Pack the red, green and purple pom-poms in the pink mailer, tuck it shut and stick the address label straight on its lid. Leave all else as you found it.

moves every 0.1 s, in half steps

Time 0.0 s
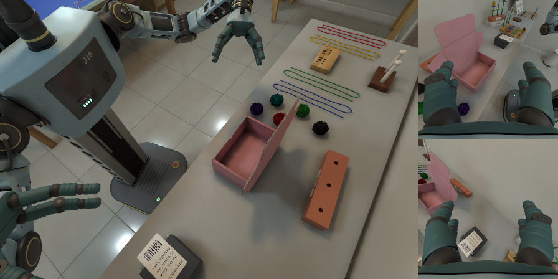C560 R447574257593534490504463407111t519434631i519566631m481566631r481434631e376628253 L514602379488542410401491509112t519566631i519434631m481434631r481566631e466624457

R498500501 L498498501
B500504497
B499514490
B499527481
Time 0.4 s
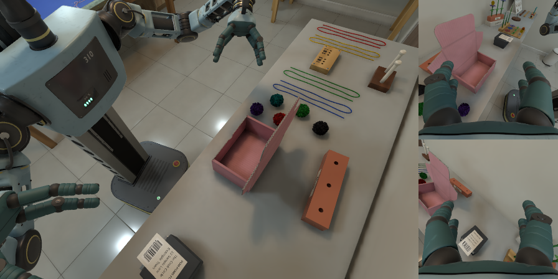C560 R446575257593534489503463407111t519434631i519566631m481566631r481434631e375628256 L515602378487542410401491511112t519566631i519434631m481434631r481566631e468624458

B499540473
B499550466
B499557461
B500559458
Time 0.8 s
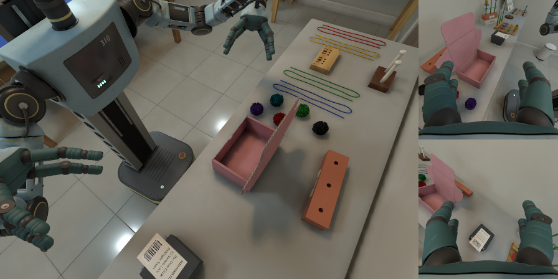C560 R442574272592534480494462408111t519434631i519566631m481566631r481434631e371628275 L522602385478542412402491520112t519566631i519434631m481434631r481566631e483624468

B500558459
B499554462
B499548467
R494498499 B499538474
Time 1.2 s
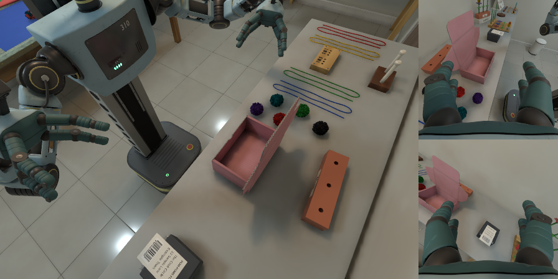C560 R440574289589534469482462409111t519434631i519566631m481566631r481434631e369628299 L533602391467541415406491532112t519566631i519434631m481434631r481566631e503624477

B499525482
B500511492
hold
L493498495
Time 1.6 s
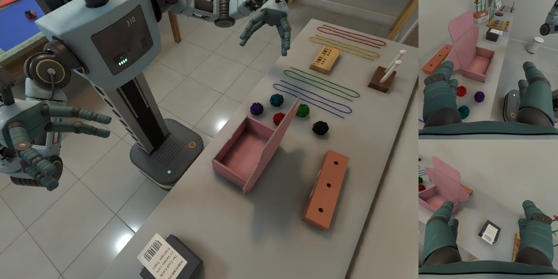C560 R439574291588534467480463409111t519434631i519566631m481566631r481434631e369629306 L535602391465542416407491535112t519566631i519434631m481434631r481566631e508624479

hold
hold
hold
hold
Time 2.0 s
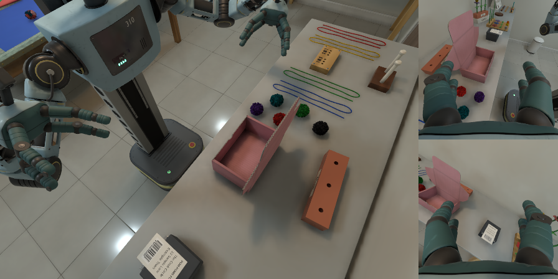C560 R439574291588534467480462409111t519434631i519566631m481566631r481434631e369628305 L535602392465542416407491534112t519566631i519434631m481434631r481566631e508624479

hold
hold
hold
hold
R500498503
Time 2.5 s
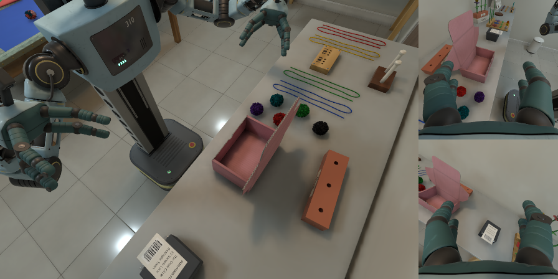C560 R439574291588534467480463409111t519434631i519566631m481566631r481434631e369628306 L535602391465542416407491534112t519566631i519434631m481434631r481566631e508624479

R505498506503498497500
R517496517513492494500e500498497
R532494533525484489500e500494497
R549490553539476484500e498490494
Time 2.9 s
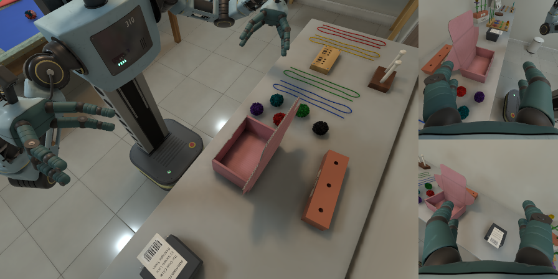C560 R442574294590534472483469406111t519434631i519566631m481566631r481434631e369628305 L535602391465542416407491534112t519566631i519434631m481434631r481566631e508624479

R561486569557468480500e500488494
R568482587577462478500e502488493
R571478600599458480500e503484492
R568470608621454487500e502484490
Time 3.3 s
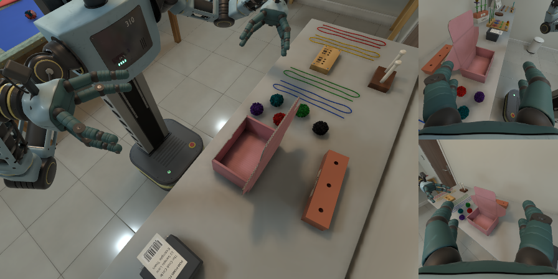C560 R455571310596526510504520402111t519434631i519566631m481566631r481434631e369625304 L535602391465542416407491534112t519566631i519434631m481434631r481566631e508624479

R562460608646452497500e501482489
R555448596670452508500e501480489
R552440571690452522500e502482490
R553434533710454536500e501482492
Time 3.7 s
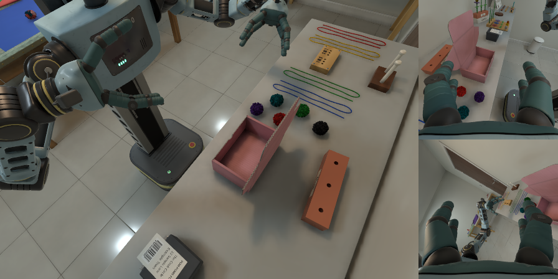C560 R465561327587499550519593468111t519434631i519566631m481566631r481434631e369621301 L535602391465542416407491534112t519566631i519434631m481434631r481566631e508624479

R561434484725456550500e499478490
R569442434738456559500e499476490
R578456389751458562500e504472489
R580474355758458558500e506472489
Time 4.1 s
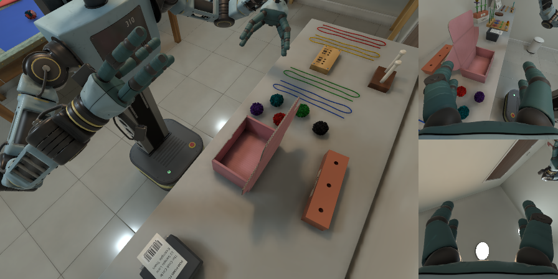C560 R478550316582457539481544588111t519434631i519566631m481566631r481434631e369616299 L535602391465542416407491534112t519566631i519434631m481434631r481566631e508624479

R573488338759462549500
R556496339753466536500
R534502363744474526500e511448482
R512512396730482516500e508436482
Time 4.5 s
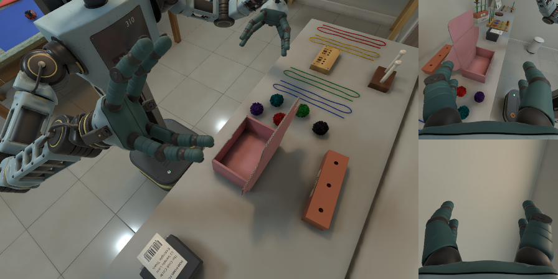C560 R487549288590459485468416543111t519434631i519566631m481566631r481434631e370610297 L535602391465542416407491534112t519566631i519434631m481434631r481566631e508624479

R492526430715492514500e502430485
R474546461702504515500e498432489
R458568494687514519500e495432494
R445588519671524525500e492438497
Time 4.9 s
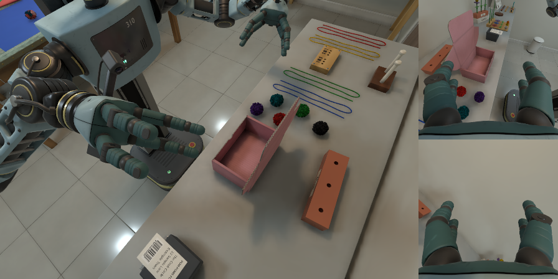C560 R484556281591498460475420446111t519434631i519566631m481566631r481434631e370598295 L535602391465542416407491534112t519566631i519434631m481434631r481566631e508625479

R438608538652532531500e493452498
R442628546632536536500e500474497
R462650544608538535500e511498498
R488658532580534531500e521518497
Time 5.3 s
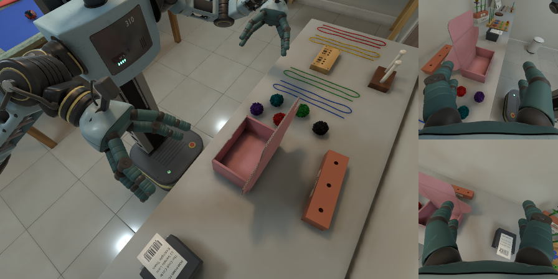C560 R475578287579549462468480407111t519434631i519566631m481566631r481434631e368592295 L535602392465542416407491534112t519566631i519434631m481434631r481566631e508624479

R509642522552524523500e527532498
R518612514532514515500e524538497
R514582509516508510500
R509554508510504505500
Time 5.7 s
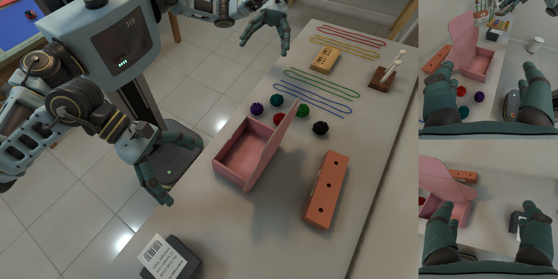C560 R477600290568566468459499409111t519434631i519566631m481566631r481434631e372598295 L535603391465542416407491534112t519566631i519434631m481434631r481566631e508625479

R504528505
hold
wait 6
R496498501
hold
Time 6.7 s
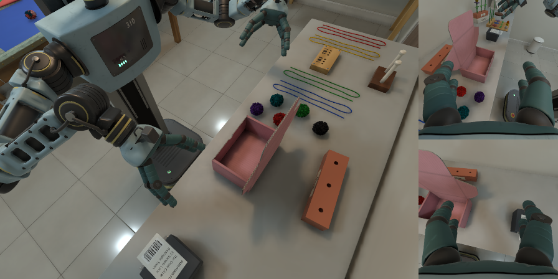C560 R477604291567567469458500409111t519434631i519566631m481566631r481434631e372599295 L535602391465542416407491534112t519566631i519434631m481434631r481566631e508625479

hold
R498498501
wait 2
R498506501e503512500 L498506501
R498522501e503526500 L498522501e499520498
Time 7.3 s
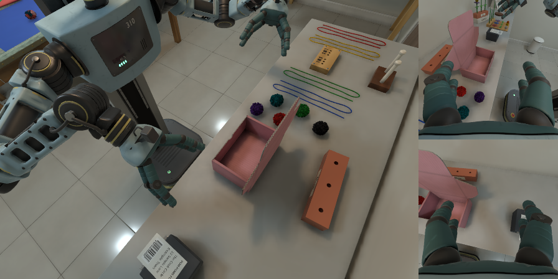C560 R477604291567567469458500409111t519434631i519566631m481566631r481434631e372599295 L535603391465542416407491534112t519566631i519434631m481434631r481566631e508625479

R498540501e503542500 L498540501e499538498
R498556501e500552500 L497556500e497552500
R497560500e498556501 L497560500e497556500
R497558500e498554501 L498558501e498554501
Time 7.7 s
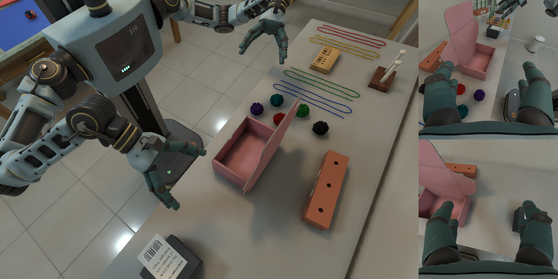C560 R477613291567567469458500409111t519434631i519566631m481566631r481434631e372607295 L535611391465542416407491534112t519566631i519434631m481434631r481566631e508632479

R497552500e500552500 L497552503e500552500
R498550501e503552500 L497550503e502552499
R498548501e504552499 L498548501e503552497
R498542501e507552499 L498542501e506550495
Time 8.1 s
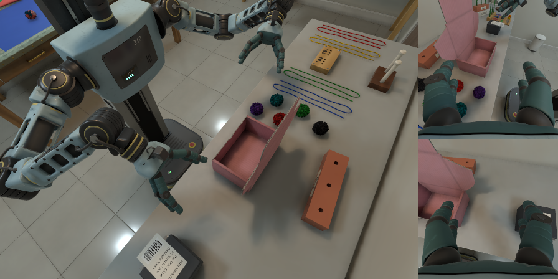C560 R477622291568567469458500409111t519434631i519566631m481566631r481434631e371616295 L535620392465542416407491534112t519566631i519434631m481434631r481566631e507642480

R498526501e507538499 L498526501
hold
hold
hold
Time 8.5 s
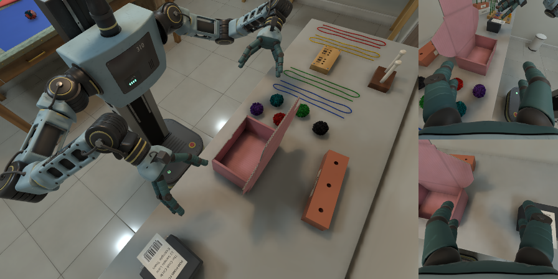C560 R477625291567567469458500409111t519434631i519566631m481566631r481434631e372621295 L535624392465542416407491534112t519566631i519434631m481434631r481566631e508646479

L497504500503494500500t500492500i500509500m500509500r500491500
L496508498504488499500t500488500i500512500m500512500r500488500
L493512498508478501500t500488500i500512500m500512500r500488500
L492518497511468501500t500489500i500511500m500511500r500489500
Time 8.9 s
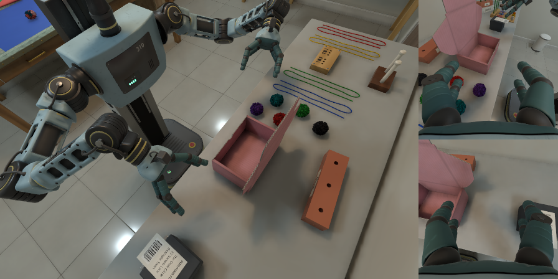C560 R478626291567567469458500409111t519434631i519566631m481566631r481434631e372621295 L535625391470544415405490528095t519555631i519444631m481444631r481556631e507646481

L489520496514462501500t500489500i500511500m500511500r500489500
L488524495516458500500t500489500i500511500m500511500r500489500
L488524495516456500500t500499500i500503500m500503500r500497500
L489524494516456500500t500495500i500509500m500509500r500491500
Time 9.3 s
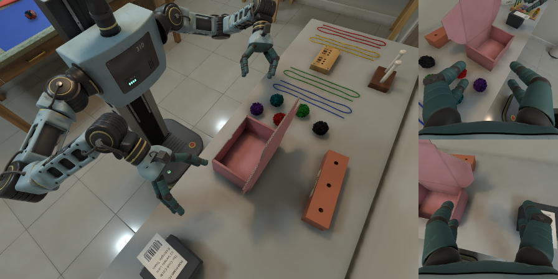C560 R477625291567567469458500409111t519434631i519566631m481566631r481434631e372621295 L534629390491552415401489503073t519544631i519455631m481455631r481545631e504645489

L489524494517456501500t500499500i500501500m500501500r500499500
L488526492517456501500t500494500i500508500m500508500r500492500
L488524492517456501500t500499500i500501500m500501500r500499500
L488524492516456500500t500496500i500506500m500506500r500494500e510486496
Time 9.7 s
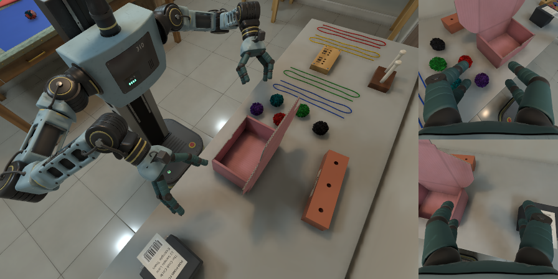C560 R477626291567567469458500409111t519434631i519566631m481566631r481434631e372621295 L532634389513560421404489476064t519541631i519460632m481460632r481540632e503642493

L489524494516456500500t500501500i500499500m500499500r500501500e514492485
L489526494517456501500e519498470
L491524492517456501500
L491524492518456500500
